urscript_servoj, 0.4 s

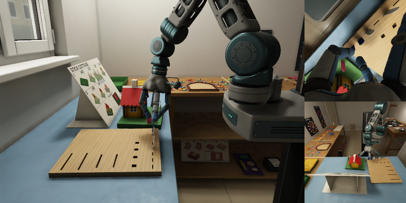R joints -58 101 24 122 -13 32 -40, 438 -30 85, 14 13 -98, 99 8 15, 13, tips 0 -16 158, 124 0 138, 0 16 157, -124 0 138. Torso joints 582. Base. Camera 376 774 382, 8 -95 -29, -100 -8 -1
servoj([-1.0207, 1.7548, 0.4189, 2.1359, -0.2303, 0.5589, -0.6966])
rq_move(235)
set_thumb([0.000, -0.016, 0.158])
set_index([0.124, 0.000, 0.138])
set_middle([0.000, 0.016, 0.157])
set_ring([-0.124, 0.000, 0.138])
set_torso([0.582])
set_base([0.000, 0.000, 0.0000])

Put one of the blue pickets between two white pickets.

servoj([-1.0242, 1.7978, 0.4461, 2.1748, -0.2599, 0.4730, -0.7393])
set_middle([0.000, 0.016, 0.158])
set_ring([-0.123, 0.000, 0.139])
set_base([0.000, 0.000, 0.0002])
